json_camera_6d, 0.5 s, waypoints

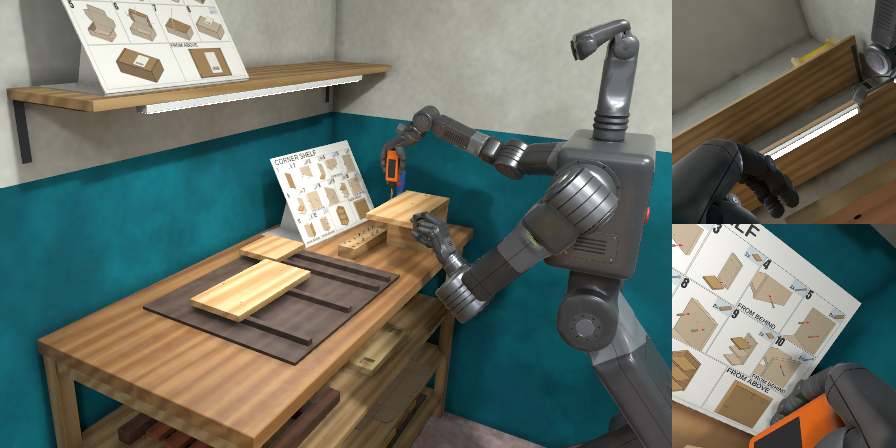R 188 -181 1950, -7 93 37, -69 -31 65, 35, tips 0 22 122, 22 68 125, 6 75 126, -13 70 122, -28 69 109. L 225 8 1631, -75 -26 60, -5 94 35, 26, tips 15 -26 124, 24 -67 125, 6 -67 125, -10 -41 66, -21 -39 60. Base. Camera 689, 3 -94 -34
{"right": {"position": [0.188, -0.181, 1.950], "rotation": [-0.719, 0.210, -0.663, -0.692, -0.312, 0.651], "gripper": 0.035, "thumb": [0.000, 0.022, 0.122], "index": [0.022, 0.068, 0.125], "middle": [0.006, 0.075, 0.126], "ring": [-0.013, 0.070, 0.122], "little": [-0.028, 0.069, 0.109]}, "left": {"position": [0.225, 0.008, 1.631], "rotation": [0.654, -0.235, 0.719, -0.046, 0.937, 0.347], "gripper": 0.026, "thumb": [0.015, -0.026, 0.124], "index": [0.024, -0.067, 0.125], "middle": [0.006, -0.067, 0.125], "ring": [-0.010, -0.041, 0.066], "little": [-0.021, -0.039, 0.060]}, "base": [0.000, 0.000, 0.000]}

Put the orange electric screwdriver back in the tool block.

{"right": {"position": [0.188, -0.160, 1.957], "rotation": [-0.718, 0.216, -0.662, -0.693, -0.311, 0.650], "gripper": 0.020, "thumb": [0.004, 0.046, 0.116], "index": [0.021, 0.055, 0.121], "middle": [0.005, 0.065, 0.123], "ring": [-0.012, 0.066, 0.121], "little": [-0.028, 0.068, 0.109]}, "left": {"position": [0.225, 0.009, 1.631], "rotation": [0.654, -0.233, 0.720, -0.047, 0.937, 0.346], "gripper": 0.026, "thumb": [0.015, -0.026, 0.123], "index": [0.024, -0.067, 0.125], "middle": [0.006, -0.067, 0.125], "ring": [-0.010, -0.041, 0.065], "little": [-0.021, -0.039, 0.060]}, "base": [0.000, 0.000, 0.000]}
